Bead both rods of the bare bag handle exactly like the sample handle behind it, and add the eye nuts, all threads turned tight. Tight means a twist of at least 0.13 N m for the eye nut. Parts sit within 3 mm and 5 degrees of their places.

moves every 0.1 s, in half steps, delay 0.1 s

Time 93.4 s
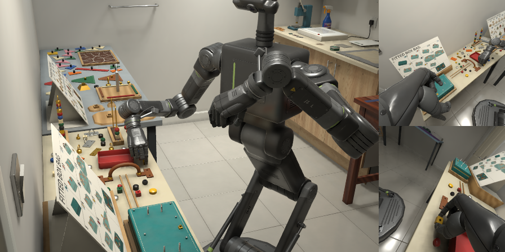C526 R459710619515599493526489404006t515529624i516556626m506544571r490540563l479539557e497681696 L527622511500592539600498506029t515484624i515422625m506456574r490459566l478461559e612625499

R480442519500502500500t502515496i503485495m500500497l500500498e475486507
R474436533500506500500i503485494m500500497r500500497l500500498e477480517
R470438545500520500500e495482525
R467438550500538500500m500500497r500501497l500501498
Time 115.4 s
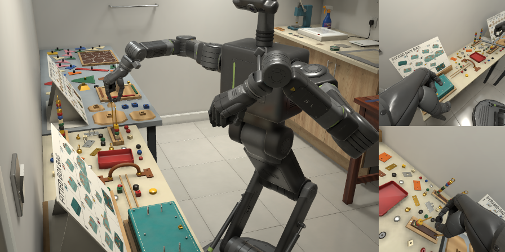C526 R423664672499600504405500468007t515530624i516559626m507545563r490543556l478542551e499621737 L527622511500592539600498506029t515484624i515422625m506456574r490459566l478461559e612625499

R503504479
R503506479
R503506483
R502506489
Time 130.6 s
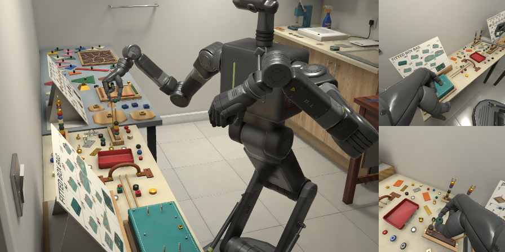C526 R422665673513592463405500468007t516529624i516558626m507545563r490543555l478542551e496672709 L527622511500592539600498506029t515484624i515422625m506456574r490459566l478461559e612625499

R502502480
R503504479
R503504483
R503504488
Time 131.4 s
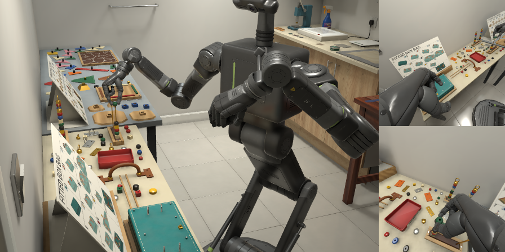C526 R423667668513592463405500468007t516529624i516558626m507545563r490543555l478542551e496674707 L527622511500592539600498506029t515484624i515422625m506456574r490459566l478461559e612625499

R501524498
R501536498
R500552500
R500562500
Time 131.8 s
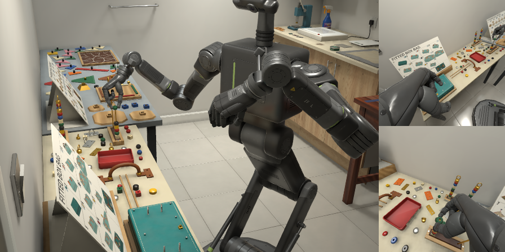C526 R423674668513592463405500468007t516529624i516558626m507545563r490543555l478542551e500677706 L527622511500592539600498506029t515484624i515422625m506456574r490459566l478461559e612625499

R501558498
R501546498
R501526498
hold
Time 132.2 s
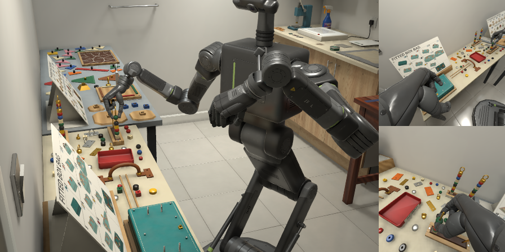C526 R423684668513592463405500468007t516529624i516558626m507545563r490543555l478542551e505680704 L527622511500592539600498506029t515484624i515422625m506456574r490459566l478461559e612625499

hold
hold
Rt501512497i502489497
R500500500t500504499i500496499
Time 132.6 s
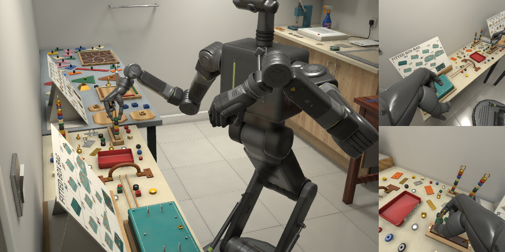C526 R423685668513592463405500468007t516529624i516558626m507545563r490543555l478542551e505680704 L527622511500592539600498506029t515484624i515422625m506456574r490459566l478461559e612625499

Rt500499500i500501500
R500502500t500498500
R501502498t500498500i500502500
R501498498t501498500
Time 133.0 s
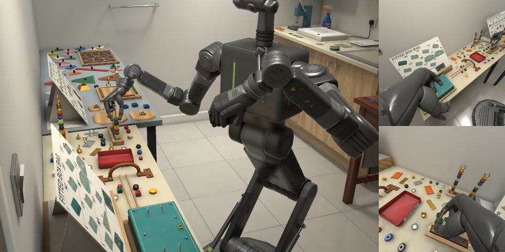C526 R422685668513592463405500468010t515527625i516560626m507545563r490543555l478542551e505680704 L527622511500592539600498506029t515484624i515422625m506456574r490459566l478461559e612625499

R501480498t500495500i499507499m500500502r500499502l500499501
R500456500i499508499m500499505l501497503
R500422500t499499500m500499504r500500505l501498505
R496400500502500501500t500502500i500503500m500499507r500499504l501499503
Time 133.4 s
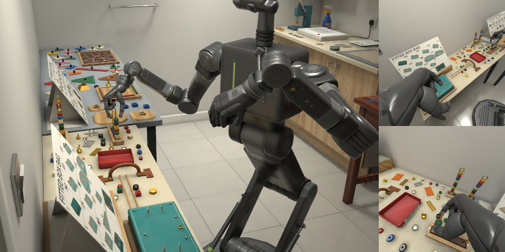C526 R423678668513592463405500468018t515522625i515567625m507544567r490542558l478540554e502677706 L527622511500592539600498506029t515484624i515422625m506456574r490459566l478461559e612625499

R475402504511496504500t500503500r500499507l500501504
R449422508522490510500m500500505l500499504
R427480511535486516500r500499504
R417540512544484521500r500500502l501499502
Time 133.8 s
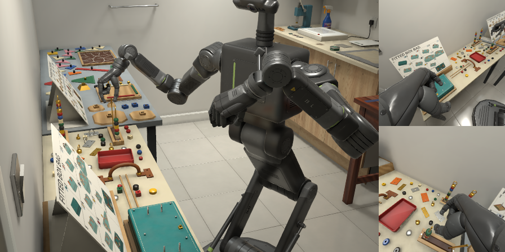C526 R414664670508597476407499463015t516525625i515568625m507543573r490540565l478539558e489666710 L528622511500592539600498506029t515484624i515422625m506456574r490459566l478461559e612625499

R420582511547482522500m499500501r500500501
R425598510549480523500
R431604508549480523500
R435604509549480523500
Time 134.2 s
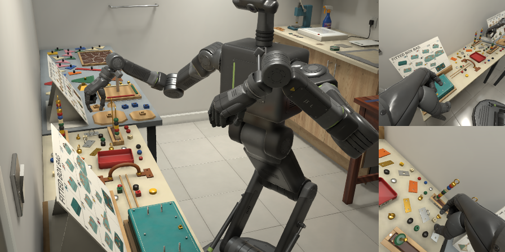C526 R400679673497600505412500452015t516525625i515568625m506543574r490540566l479539559e486663712 L527622511500592539600498506029t515484624i515422625m506456574r490459566l478461559e612625499

R442594508543482522500
R452586507534486517500
R467570504519492511500
R481556501
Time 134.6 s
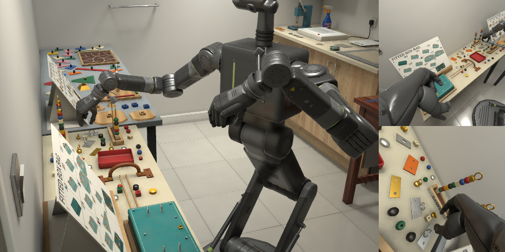C526 R388697676484594530417503444015t516525625i515568625m506543574r490540566l479539559e484662710 L527622511500592539600498506029t515484624i515422625m506456574r490459566l478461559e612625499

R494534499
hold
R503500499
hold
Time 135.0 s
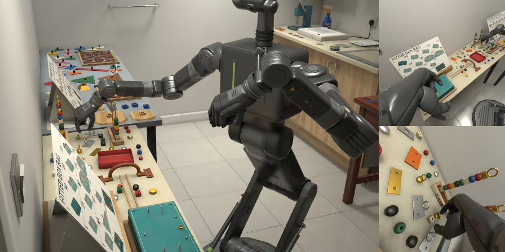C526 R386703676482593531418503443015t516525625i515568625m506543574r490540566l479539559e484664708 L527622511500592539600498506029t515484624i515422625m506456574r490459566l478461559e612625499

hold
hold
R501516498502498501500
R501534498502496501500
R503544499500496500500
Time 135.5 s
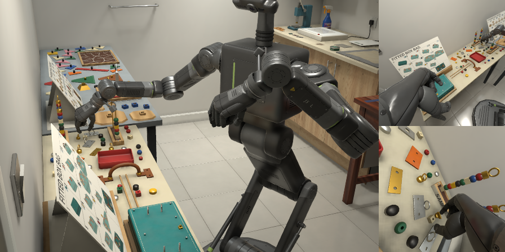C526 R386706676482593531419503442015t516525625i515568625m506543574r490540566l479539559e484665708 L527622511500592539600498506029t515484624i515422625m506456574r490459566l478461559e612625499

R500536500
R502524501
hold
hold
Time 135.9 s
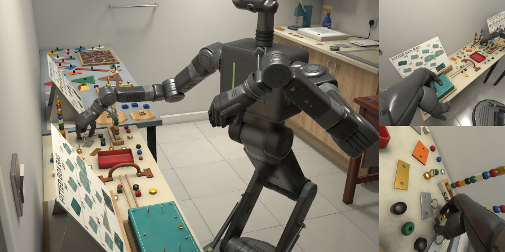C526 R386712676481593530419503441015t516525625i515568625m506543574r490540566l479539559e485666707 L527622511500592539600498506029t515484624i515422625m506456574r490459566l478461559e612625499

hold
R501498498
hold
Rt500506500i500495500
hold
Ri500495500
Rt499505500i500495500
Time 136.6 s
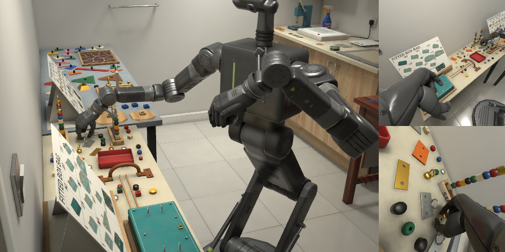C526 R386712676481593530419503441009t516530625i515565626m506543574r490540566l479539559e485666707 L527622511500592539600498506029t515484624i515422625m506456574r490459566l478461559e612625499

Rt499505500i500495500
R500496500t500501499i500498499
R502484501t501506498i501493498m500500499r500500499
R503466499t502512496i502488496m500500497r500500497l500500498
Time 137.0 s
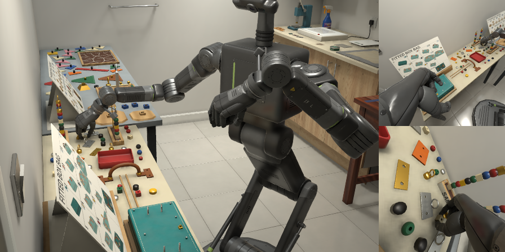C526 R386711676481593530419503441006t515531624i515562625m506543574r490540566l479539559e485666707 L527622511500592539600498506029t515484624i515422625m506456574r490459566l478461559e612625499

R501446498t502515495i502487495l501500497
R501434498m500500497r500500497
R511428497t502515496i502487496m500500497r500500497l501501497
R528430495500504500500m500500497r500500497
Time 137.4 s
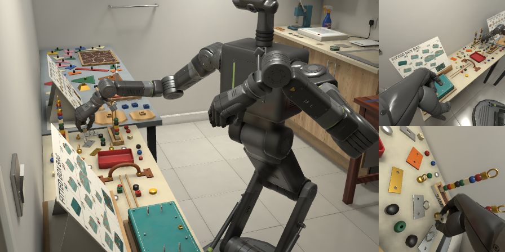C526 R387699676481593530419503441004t515533624i516561625m506543570r490540562l479539556e484663710 L527622511500592539600498506029t515484624i515422625m506456574r490459566l478461559e612625499

R553426492500510500500t502514496m500500497r500500497l500500498
R575420490500518500500m500500497r500500497l500500498
R590414487500522500500
R599412485500526500500m500500497r500501497l500501498
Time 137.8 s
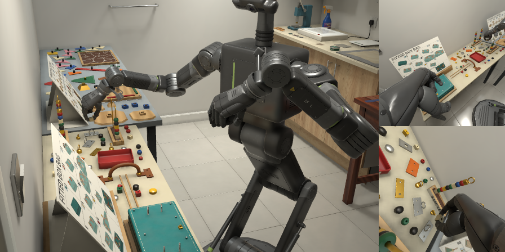C526 R397687675483593532415502448004t515533624i516561625m506544567r490540559l479540553e487662713 L527622511500592539600497506029t515484624i515422625m506456574r490459566l478461559e612625499

R597412484501526498500
R591416486501524498500
R576430488501520498500m500501498r499501499l500501499
R559446490501516498500
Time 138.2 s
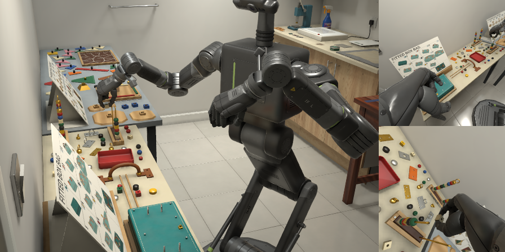C526 R416670672488593534407502462004t515533624i516561625m506544564r490541557l479540552e490662715 L528622511500592539600498506029t515484624i515422625m506456574r490459566l478461559e612625499

R538464494501510498500
Rr500502499l500501500
hold
hold
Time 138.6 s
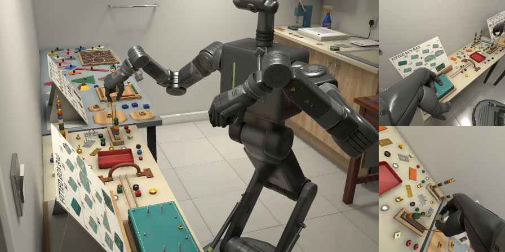C526 R422664672490593535405502468005t515533624i516561625m506545563r490543556l478542551e489661715 L527622511500592539600498506029t515484624i515422625m506456574r490459566l478461559e612625499

R505500491498494499500
R509500484497486501500
R512502479497478501500
R514504480499476502500
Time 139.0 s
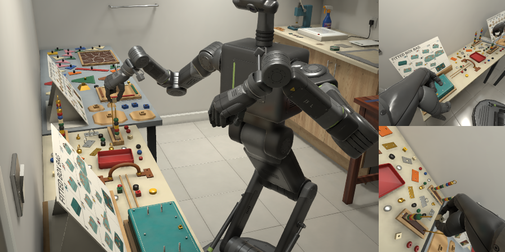C526 R423665670488594533407502462005t515533624i516561625m506545563r490543556l478542551e489662715 L527622511500592539600498506029t515484624i515422625m506456574r490459566l478461559e612625499

R510506483498482503500
R507506488499488502500
R503508495t503514495
R501512498
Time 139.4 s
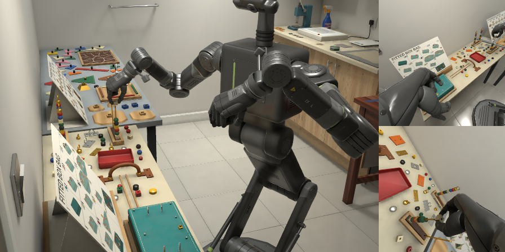C526 R425666667483594531412501452005t515533624i516561625m506545563r490543556l478542551e492664715 L528622511500592539600498506029t515484624i515422625m506456574r490459566l478461559e612625499

R501516498
R501516498497500501500
R500518500496500500500
R501524503491500495500
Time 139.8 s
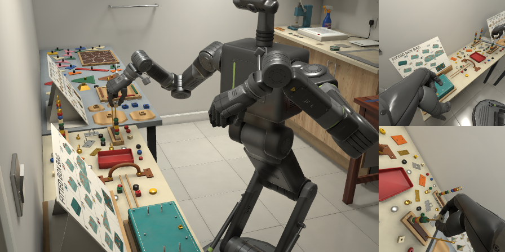C526 R425669667483594530413500452004t516533624i516561625m506545563r490543556l478542551e495666715 L528622511500592539600498506029t515484624i515422625m506456574r490459566l478461559e612625499

R497520505479500488500
R497514505465500480500
R496508507456500477500
R496508507452500475500
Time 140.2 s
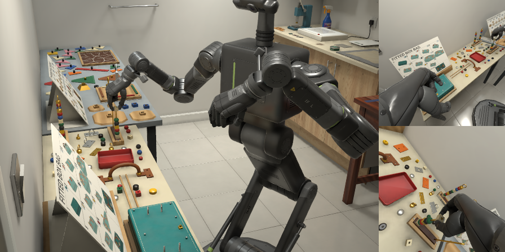C526 R425673667493599514412500452004t516533624i516561625m506545563r490543556l478542551e497669713 L527622511500592539600498506029t515484624i515422625m506456574r490459566l478461559e612625499

R495518509453500473500
R496528507457500475500
R497534505467500481500
R498530503478500490500
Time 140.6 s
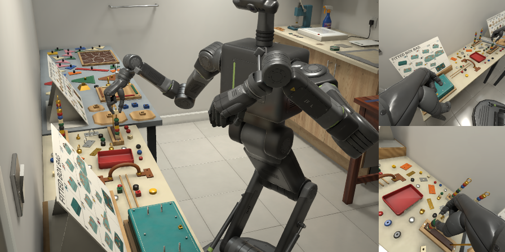C526 R425677668510598483413500451004t516533624i516561625m506545563r490543556l478542551e499674708 L527622511500592539600498506029t515484624i515422625m506456574r490459566l478461559e612625499

R500518500
R501506498497500498500
hold
hold
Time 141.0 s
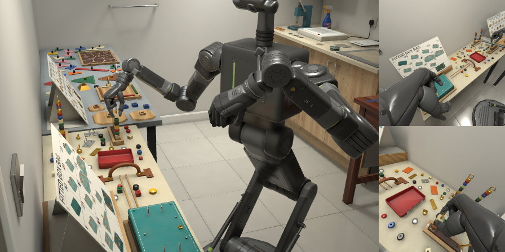C526 R425681667513596476413500451004t516534624i516561625m506545563r490543556l478542551e501676707 L527622511500592539600498506029t515484624i515422625m506456574r490459566l478461559e612625499

hold
R500500500500508500500
R500498500500514500500
Rt501513496i502486495
hold
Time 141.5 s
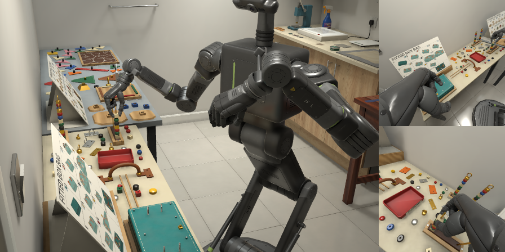C526 R424681668512596475410500457004t516533624i516561625m506545563r490543556l478542551e502677706 L527622511500592539600498506029t515484624i515422625m506456574r490459566l478461559e612625499

hold
R501500498t501506498i501493498
Rt501500500i500501500
R501502498t500499500i500501500
